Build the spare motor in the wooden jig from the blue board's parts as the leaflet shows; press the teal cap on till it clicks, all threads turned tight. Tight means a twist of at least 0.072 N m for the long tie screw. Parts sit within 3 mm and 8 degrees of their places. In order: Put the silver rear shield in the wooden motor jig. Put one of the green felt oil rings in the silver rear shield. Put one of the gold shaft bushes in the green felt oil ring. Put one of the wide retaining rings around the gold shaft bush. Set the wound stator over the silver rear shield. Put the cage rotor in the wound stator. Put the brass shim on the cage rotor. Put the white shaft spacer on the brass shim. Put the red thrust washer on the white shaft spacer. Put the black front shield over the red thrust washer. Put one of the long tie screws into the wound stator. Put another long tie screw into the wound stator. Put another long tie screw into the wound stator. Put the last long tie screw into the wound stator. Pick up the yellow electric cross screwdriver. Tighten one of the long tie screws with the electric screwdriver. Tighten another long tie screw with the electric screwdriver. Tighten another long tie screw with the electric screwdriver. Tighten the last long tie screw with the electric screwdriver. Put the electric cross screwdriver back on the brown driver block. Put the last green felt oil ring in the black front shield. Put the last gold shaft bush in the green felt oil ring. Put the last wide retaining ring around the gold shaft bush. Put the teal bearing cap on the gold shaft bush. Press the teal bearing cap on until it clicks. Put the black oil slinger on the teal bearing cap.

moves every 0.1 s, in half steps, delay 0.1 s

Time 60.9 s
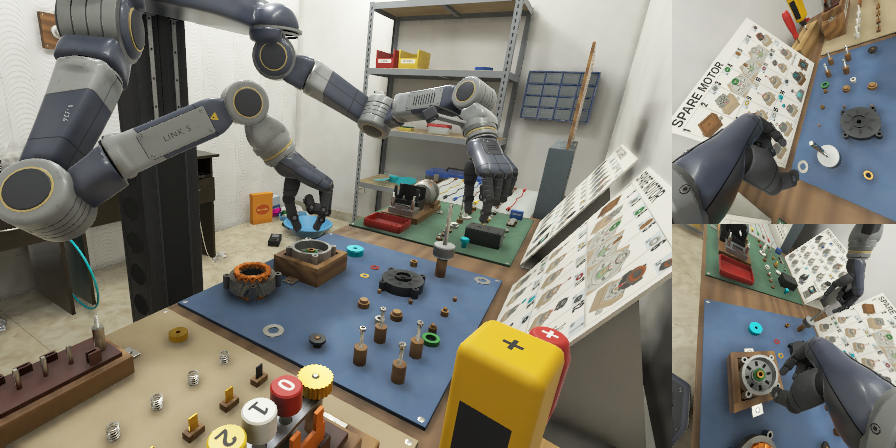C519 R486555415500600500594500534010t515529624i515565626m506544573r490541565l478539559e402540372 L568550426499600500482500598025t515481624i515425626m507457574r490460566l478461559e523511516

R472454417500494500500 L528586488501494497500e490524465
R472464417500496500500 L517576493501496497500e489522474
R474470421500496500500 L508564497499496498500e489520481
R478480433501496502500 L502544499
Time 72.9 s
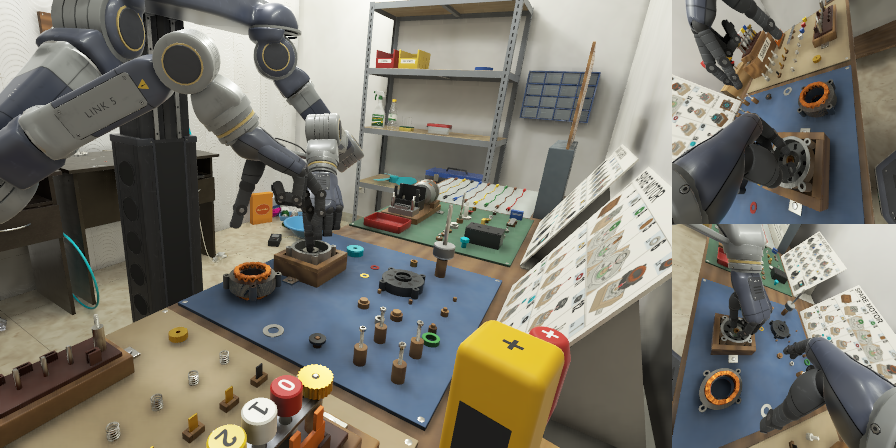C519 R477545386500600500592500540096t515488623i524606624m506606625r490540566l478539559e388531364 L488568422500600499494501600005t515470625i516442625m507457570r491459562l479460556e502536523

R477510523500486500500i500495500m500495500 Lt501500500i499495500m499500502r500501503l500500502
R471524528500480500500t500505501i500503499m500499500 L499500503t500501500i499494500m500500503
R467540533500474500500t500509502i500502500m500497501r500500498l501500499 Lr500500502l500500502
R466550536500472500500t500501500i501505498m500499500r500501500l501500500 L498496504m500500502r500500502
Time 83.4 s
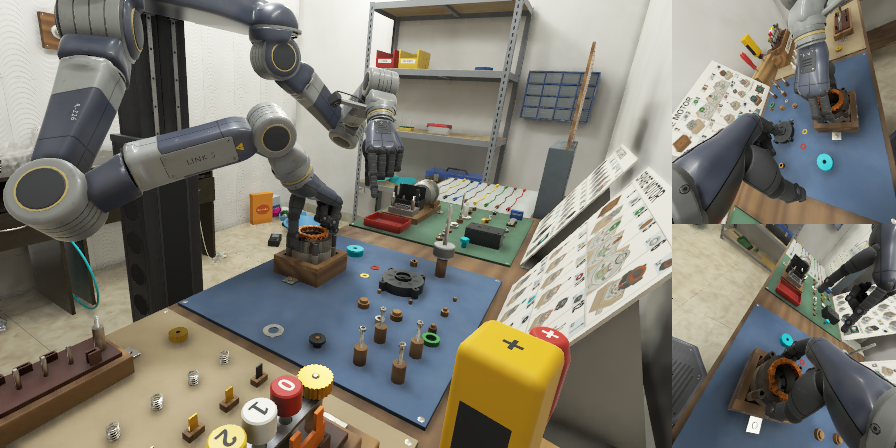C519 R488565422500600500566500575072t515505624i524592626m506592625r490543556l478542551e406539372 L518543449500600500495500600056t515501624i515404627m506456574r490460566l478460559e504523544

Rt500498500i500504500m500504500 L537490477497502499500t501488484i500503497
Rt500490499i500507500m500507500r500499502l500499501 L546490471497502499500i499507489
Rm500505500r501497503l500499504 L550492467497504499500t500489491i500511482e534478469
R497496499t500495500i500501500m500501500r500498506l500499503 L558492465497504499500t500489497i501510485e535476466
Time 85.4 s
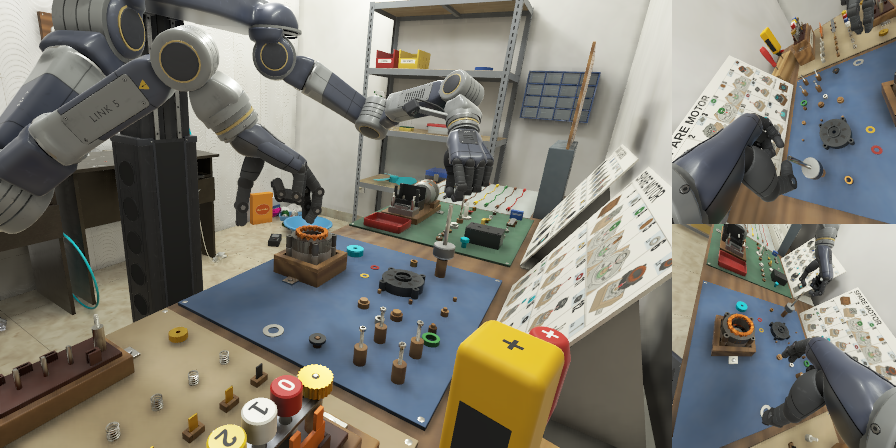C519 R477544386500600500592500540086t515496624i523597626m507597625r490540566l478539560e390535368 L554544426500600495503505600011t517472607i518434608m506457574r490460566l479461560e522512520

hold
hold
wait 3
L497508502
L497518502
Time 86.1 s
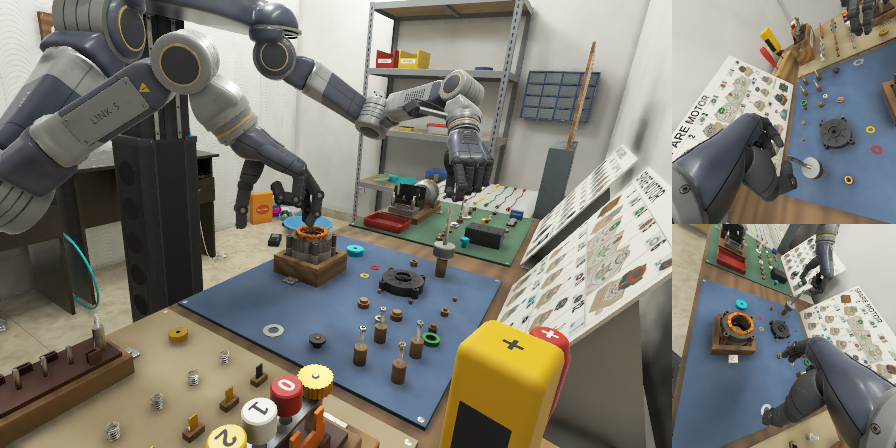C519 R477545386500600500592500540086t515496624i523597626m507597625r490540566l478539560e390535368 L555544426500600495503505600011t517472607i517434608m506457574r490460566l479461560e522512520

L497532502
L498540501
L498542501
L498540501e493512500
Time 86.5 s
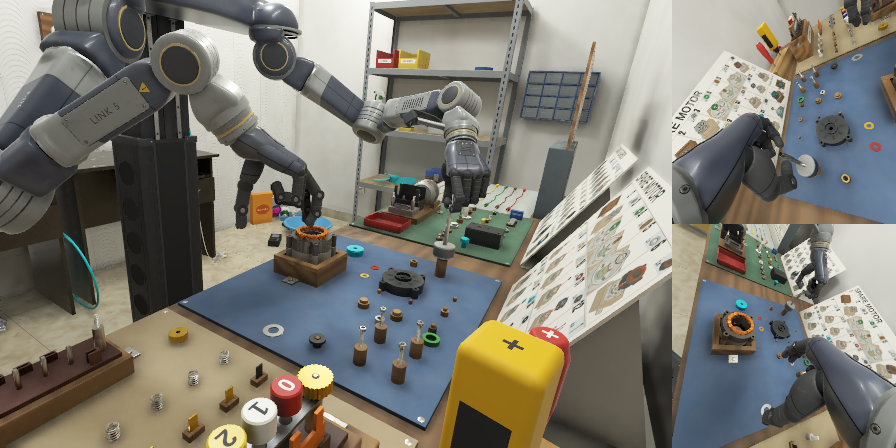C519 R477545386500600500592500540086t515496624i523597626m507597625r490540566l478539560e390535368 L554550426500600495503505600011t517472607i517434608m506457574r490460566l479461560e520516520

L498530501
L498518501
L496508501
hold
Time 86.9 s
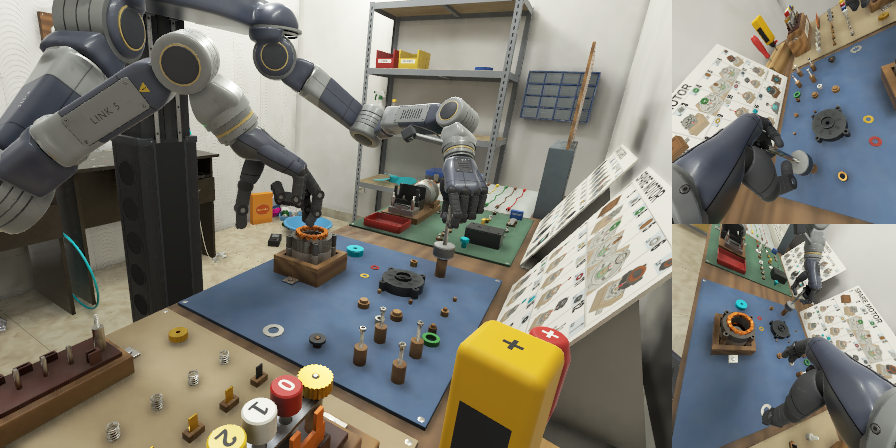C519 R477545386500600500592500540086t515496624i523597626m507597625r490540566l478539560e390535368 L554557426499600495503505600011t517472607i517434608m506457574r490460566l479461560e519518520

L498498501
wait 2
Lt500495500i500505500
hold
Li501505500
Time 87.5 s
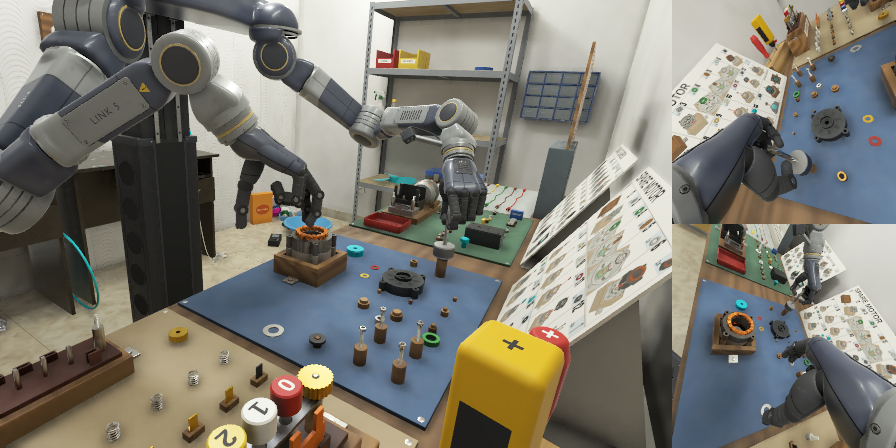C519 R477545386500600500592500540086t515496624i523597626m507597625r490540566l478539560e390535368 L554558426500600495503505600010t517471607i517435608m506457574r490460566l479461560e518518520

Li501505500
Lt500499500i501505500
Lt500498500i500505500
Lt500497500i500505500
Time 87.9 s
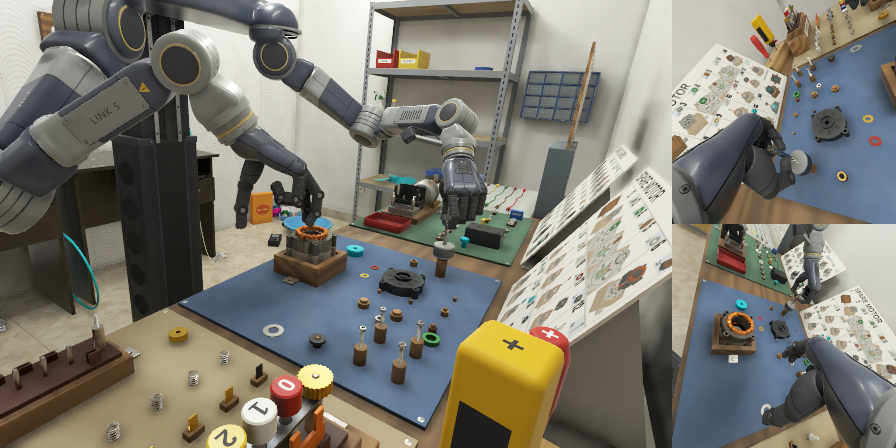C519 R477545386500600500592500540086t515496624i523597626m507597625r490540566l478539560e390535368 L554558426500600495503505600002t517467607i519442608m506457574r490460566l479461560e518518520

Lt500497500i500505500
Lt500501499i500501499
Lt501499498i501503498r500500499l500500499
Lt501495497i501505496m500500497r500500497l500500497
Lt501493496i502507495
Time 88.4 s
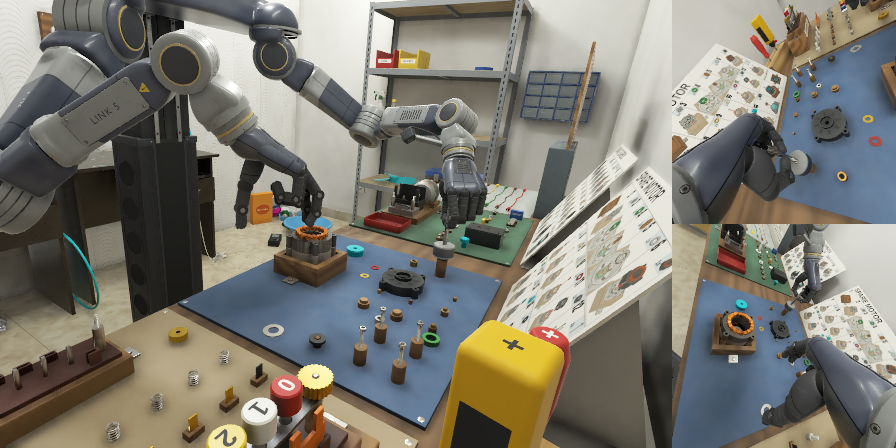C519 R477545386500600500592500540086t515496624i523597626m507597625r490540566l478539560e390535368 L554558426500600495503505600000t518465606i519446608m506457574r490460566l479461559e518518520

L498496501i501507496m500500497r500500497l501500497
L498488501t500493497i501508496m500500497r500500497
L498482501m500500497l501499498
L498480501m500500497r500500497l500500498
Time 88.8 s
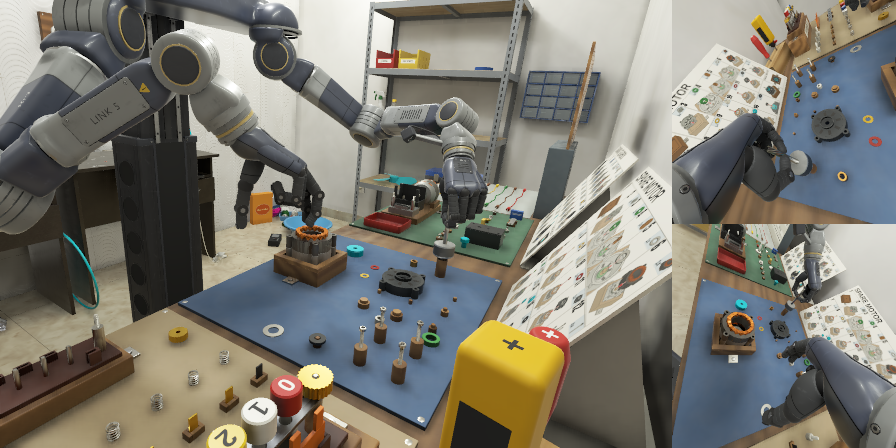C519 R477545386500600500592500540086t515496624i523597626m507597625r490540566l478539560e390535368 L554557426500600495503505600000t518465606i519446608m506457569r491460561l479461556e519518520

L497476502t501492496m500500497l500500498
L497464502m500500497r499500497l500500498
L494450502
L483438500m500500497r500499498l500499498
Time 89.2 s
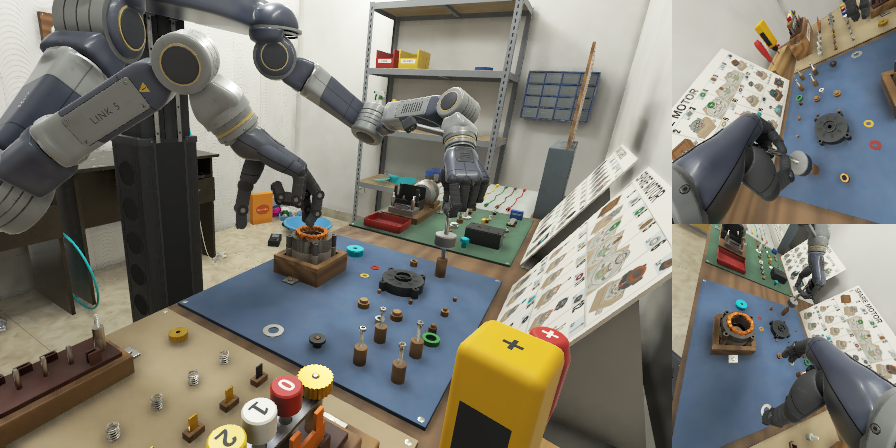C519 R477545386500600500592500540086t515496624i523597626m507597625r490540566l478539560e390535368 L554551426500600495503505600000t518465606i519446608m506456566r490460558l479460553e519516520

L463432499e511474509
L440430498498500501500e507478514
R498498501 L423434498m500499499r499499499l500499499e505484514
L414440496e504488509
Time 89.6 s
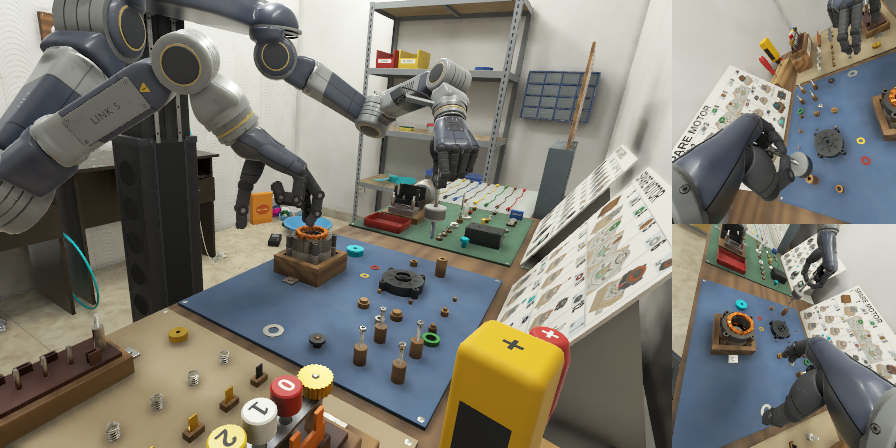C519 R477545386500600500592500540086t515496624i523597626m507597625r490540566l478539560e390535368 L545537426499600494503506600000t518464606i519446608m506456563r491459557l479459551e521511522

L412446496500500500500e505488504
R498500501 L409450495497500499500r500498499e506486501
L407454496
L404460496
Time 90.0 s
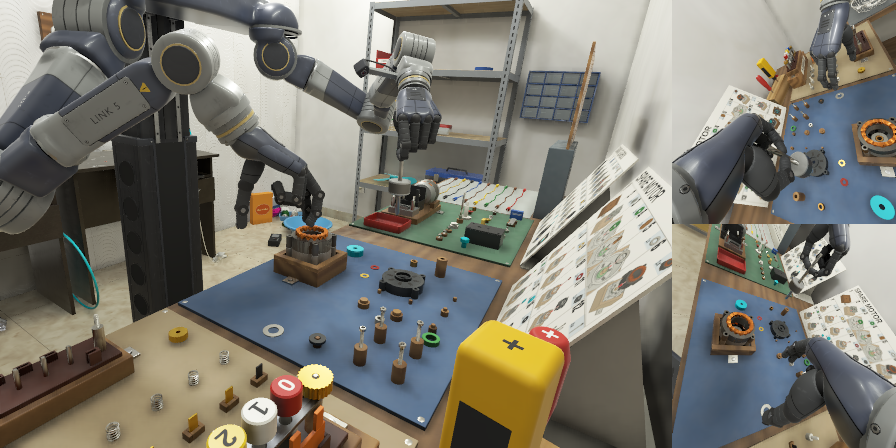C519 R477545386500600500592500540086t515496624i523597626m507597625r490540566l478539560e390535368 L525526424500600493503507600000t518464606i519446608m506455563r490458556l478458551e522509524

L402468495
L399476495498500501500
L401492494e507494475
L403514497e503502473
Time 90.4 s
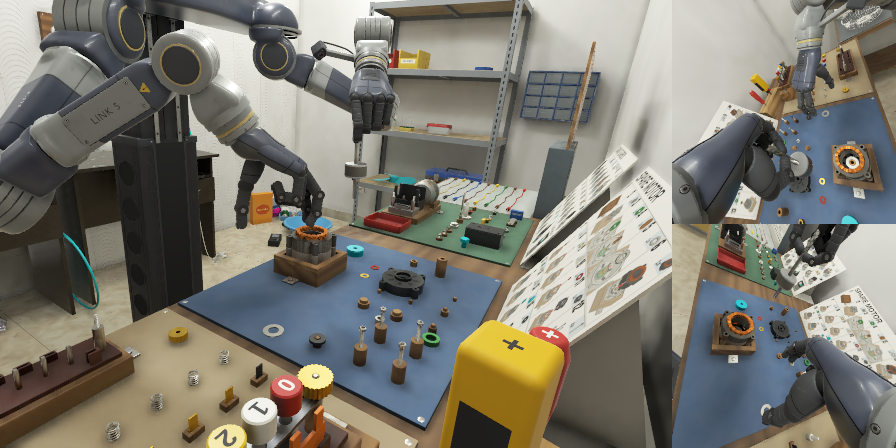C519 R477545386500600500592500540086t515496624i523597626m507597625r490540566l478539560e390535368 L504520423500600492503508600000t518464606i519446608m506455563r490457556l478458551e524507521

L418540498498500501500e493522483
L443564498e482542498
L470572499e476548512
L488566501e476544519
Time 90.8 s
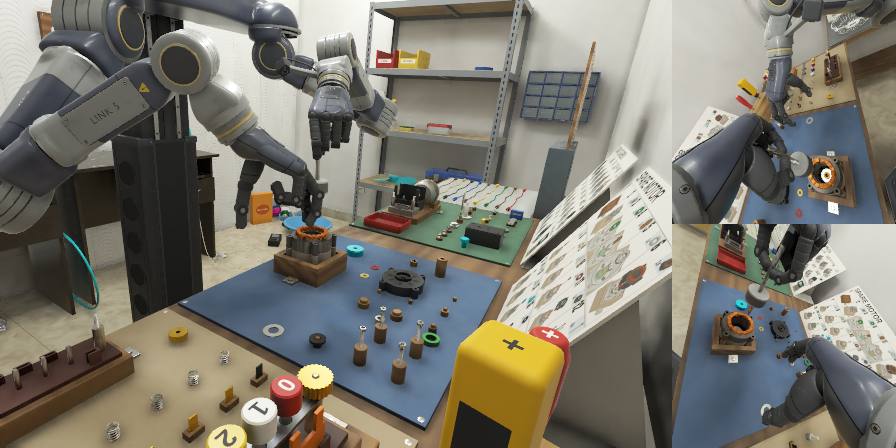C519 R477545386500600500592500540086t515496624i523597626m507597625r490540566l478539560e390535368 L489531422499600491503509600000t518464606i519446608m506455563r490457556l478458551e523511517

L497550502e481532518
L498532504e486520515
L498516504e491510508
L498504501e498504504
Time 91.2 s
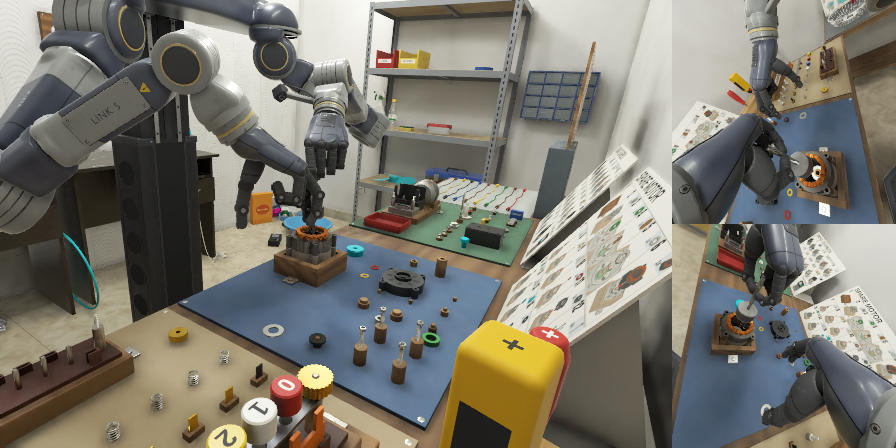C519 R477545386500600500592500540086t515496624i523597626m507597625r490540566l478539560e390535368 L489541422499600491503509600000t518464606i519446608m506455563r490457556l478458551e518518521

Le501500502
hold
hold
Lt500493497i502508495
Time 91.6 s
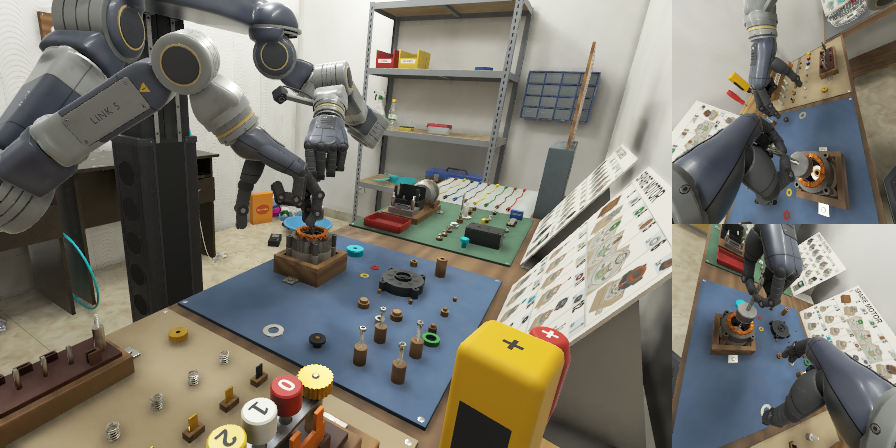C519 R477545386500600500592500540086t515496624i523597626m507597625r490540566l478539560e390535368 L489541422499600491503509600000t518464606i519446608m506455563r490457556l478458551e518519521

hold
hold
hold
hold
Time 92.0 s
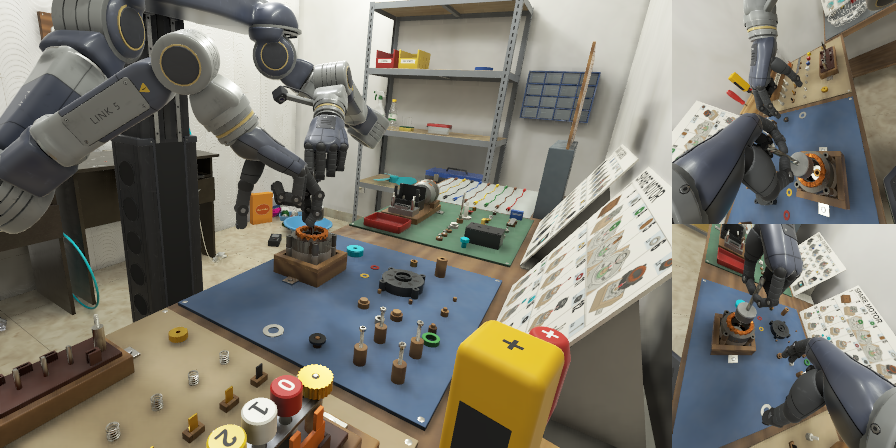C519 R477545386500600500592500540086t515496624i523597626m507597625r490540566l478539560e390535368 L489541422499600491503509600000t517464606i521447608m506455563r490457556l478458551e518519521

hold
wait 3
L497506499
L497514499
L497514499
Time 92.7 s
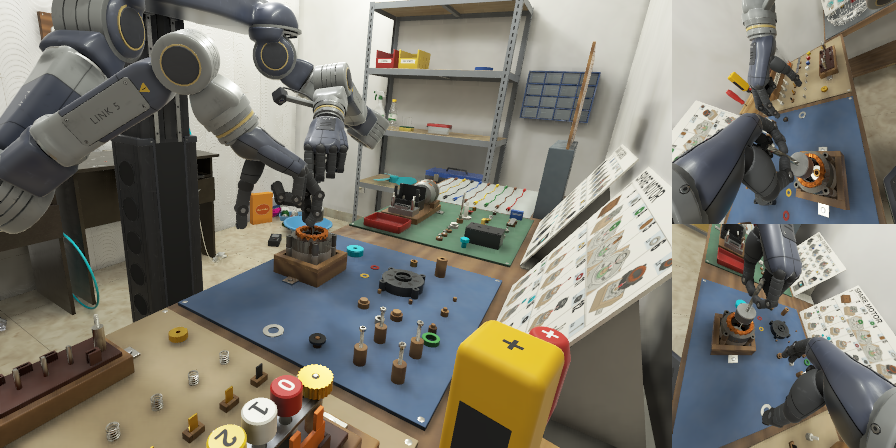C519 R477545386500600500592500540086t515496624i523597626m507597625r490540566l478539560e390535368 L488542422499600491503509600000t517464606i521447608m506455563r490457556l478458551e517519521

L497512502
L497512502t502493496i500508494
L498510501
L498506501
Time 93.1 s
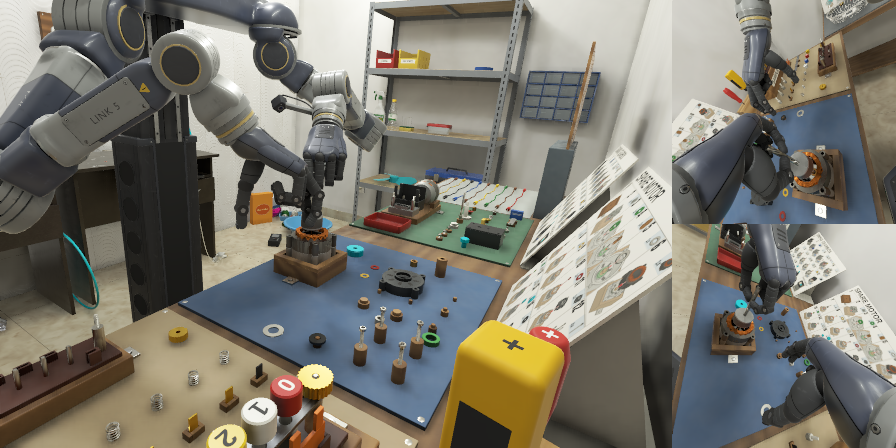C519 R477545386500600500592500540086t515496624i523597626m507597625r490540566l478539560e390535368 L488546422499600491503509600000t517465606i519447608m506455563r490457556l478458551e516521522

L499504503
L499504503
L498504501
L498502501
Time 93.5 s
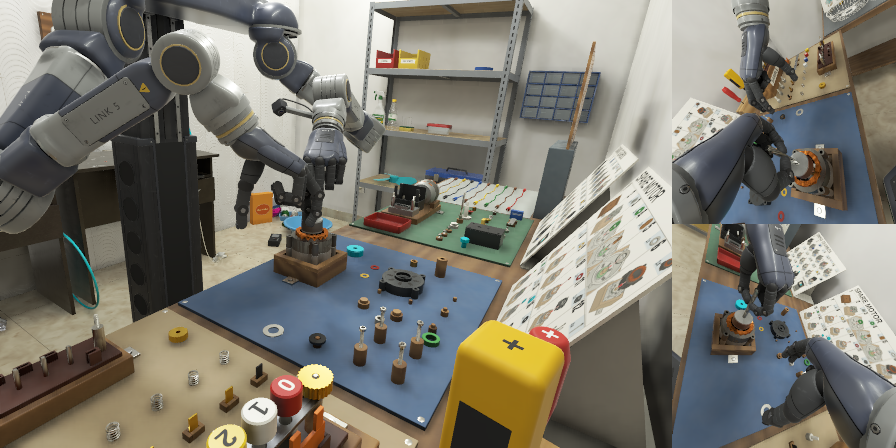C519 R477545386500600500592500540086t515496624i523597626m507597625r490540566l478539560e390535368 L488547422499600491503509600000t518465606i519447608m506455563r490457556l478458551e515522523

hold
hold
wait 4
L497506502
L497516502
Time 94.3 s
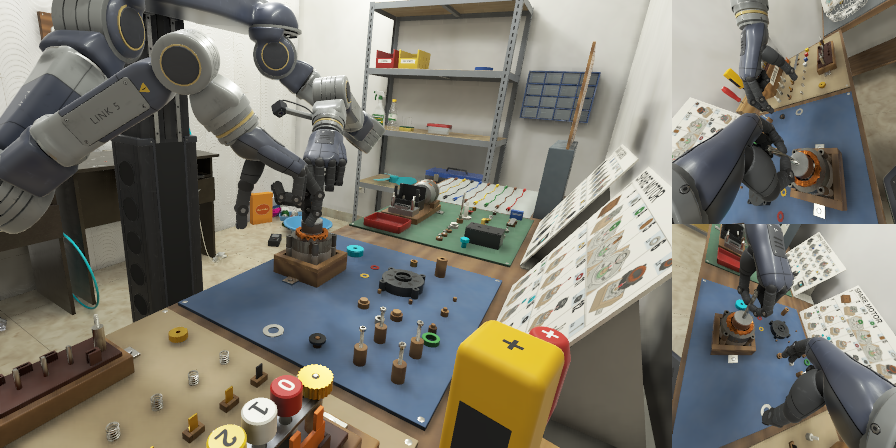C519 R477545386500600500592500540086t515496624i523597626m507597625r490540566l478539560e390535368 L488548422499600491503509600000t518465606i519447608m506455563r490457556l478458551e515522523

L498524501
L498528501
L499524503
L499516503
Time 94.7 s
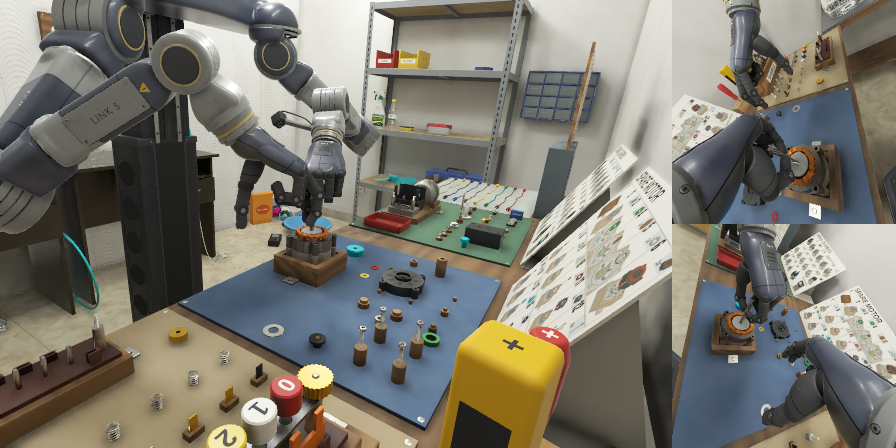C519 R477545386500600500592500540086t515496624i523597626m507597625r490540566l478539560e390535368 L488554422499600491503509600000t518465606i519447608m506455563r490457556l478458551e513525524

hold
hold
L498498501
hold
hold
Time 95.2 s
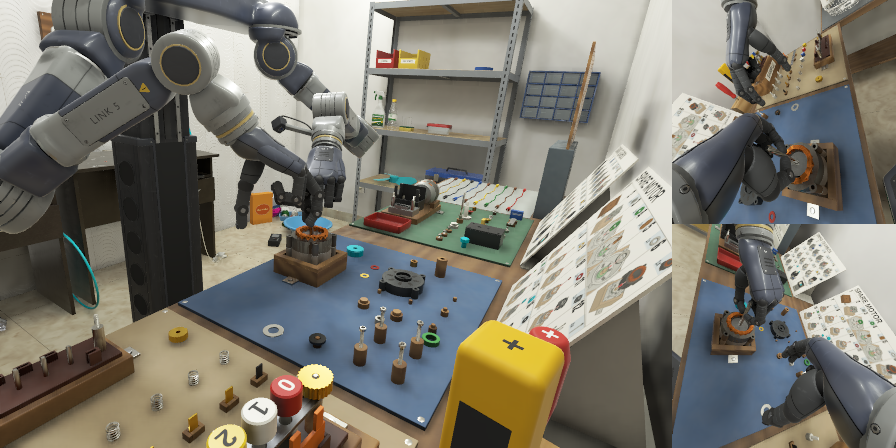C519 R477545386500600500592500540086t515496624i523597626m507597625r490540566l478539560e390535368 L488555422499600491503509600000t518465606i519447608m506455563r490457556l478458551e511526525

L497500502t501494497i501506496
Lt500498499i500502499
Lt500501500i500499500
Lt500502500i500498500
Lt500504500i500497500
Lt500505500i499496500
Lt500507501i499490499m500501505r500502504l500501504
Lt500503500m500501506r500501503l500501503
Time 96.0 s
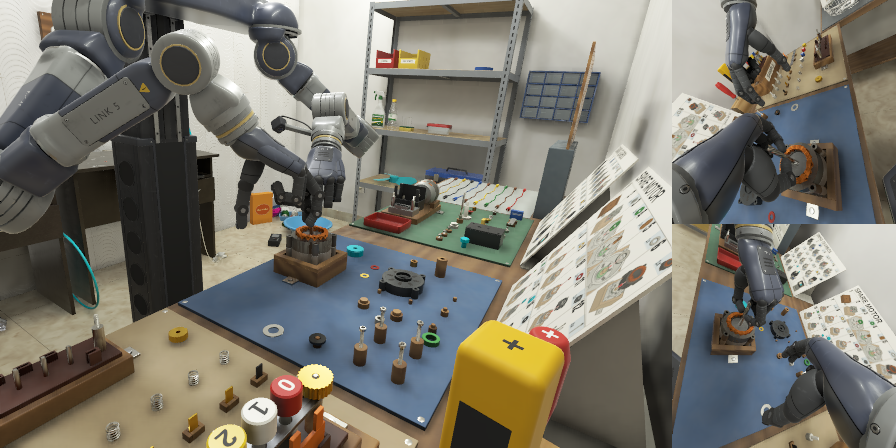C519 R477545386500600500592500540086t515496624i523597626m507597625r490540566l478539560e390535368 L488555422499600491503509600005t518469606i519443608m506455563r490457556l478458551e511526525

Lm500501510r500502506l501502505
Lt500499500m500500509l500500503
Lm500499509l500500503
Lm500499504r500500502l500500503
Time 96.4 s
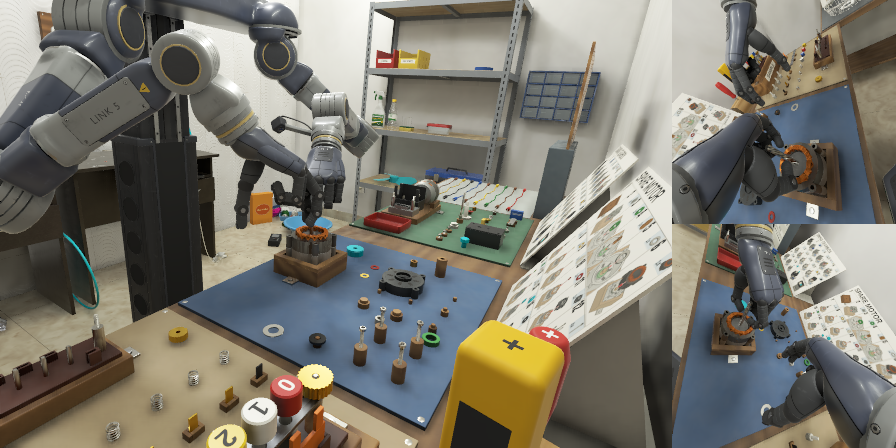C519 R477545386500600500592500540086t515496624i523597626m507597625r490540566l478539560e390535368 L488555422499600491503509600012t518472606i518435607m506457573r490460562l478460556e511526525

Lm500500499r500500502l500500502
Lr500500502
Lr500500502l501500501
Lm500500499r500500502
L498496501
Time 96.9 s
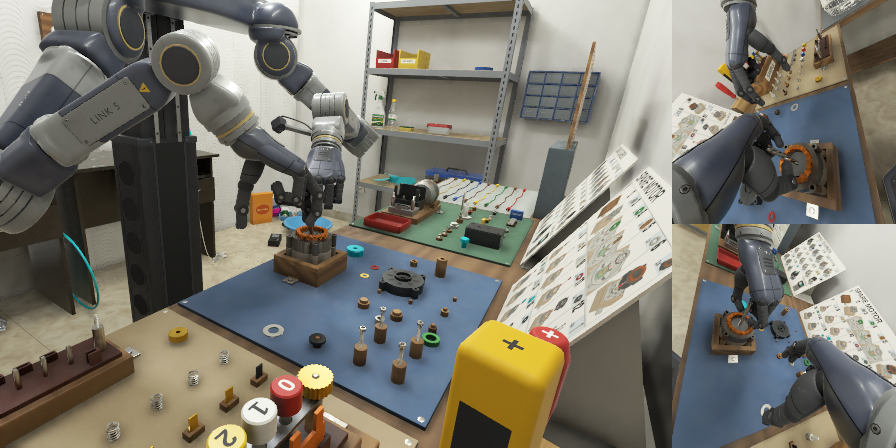C519 R477545386500600500592500540086t515496624i523597626m507597625r490540566l478539560e390535368 L488555422499600491503509600012t518472607i518434607m506457575r490460565l478460559e511526525

L498482501l500501501e512488496
L498466501e519482492
L498446501e523476484
L503436501500504500500e527468483
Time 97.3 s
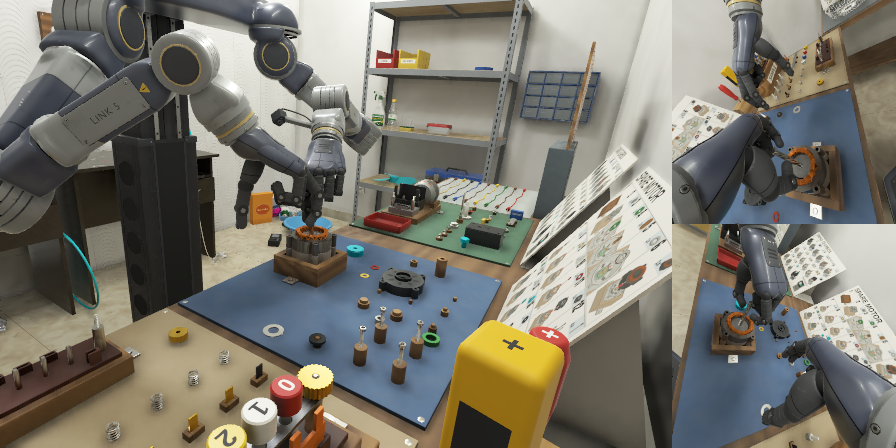C519 R477545386500600500592500540086t515496624i523597626m507597625r490540566l478539560e390535368 L488550422499600491503509600012t518472607i518434607m506456575r490460566l479461560e513524524

L522466500502518499500
L540504499504530499500
L550528499503536501500
L550536499503536501500
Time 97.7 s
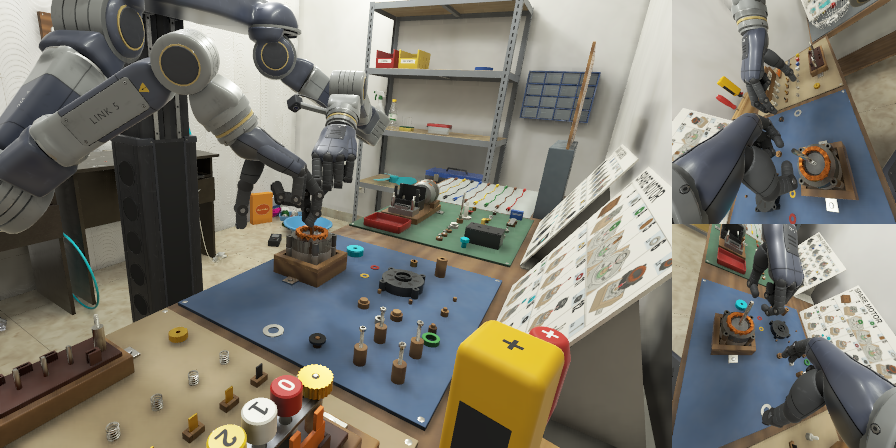C519 R477545386500600500592500540086t515496624i523597626m507597625r490540566l478539560e390535368 L494546421498600493518507598012t518472607i518434607m506456575r490460566l479461560e518517523

L547542497503536501500
L542546498504538499500
L538548498504538499500
L538548498504538499500
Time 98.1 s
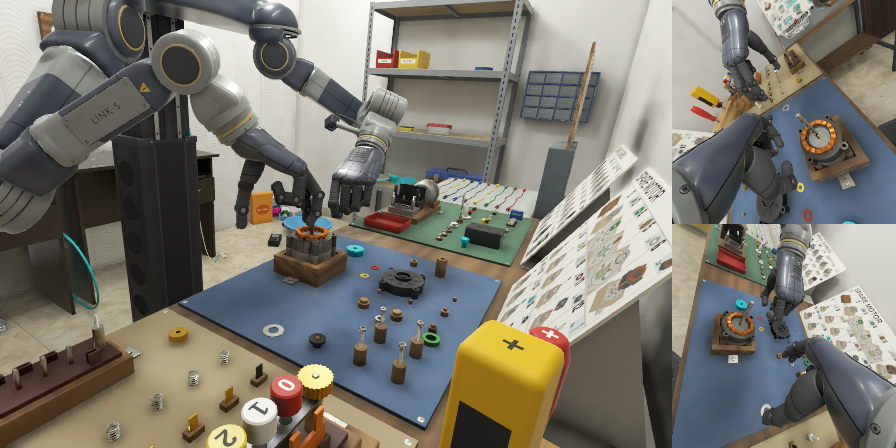C519 R477545386500600500592500540086t515496624i523597626m507597625r490540566l478539560e390535368 L504555421497600497545504589012t518472607i518434607m506456575r490460566l479461560e519516521

L533550499504538499500
L532552500503538501500
L528554498503536501500
L522552500503534498500
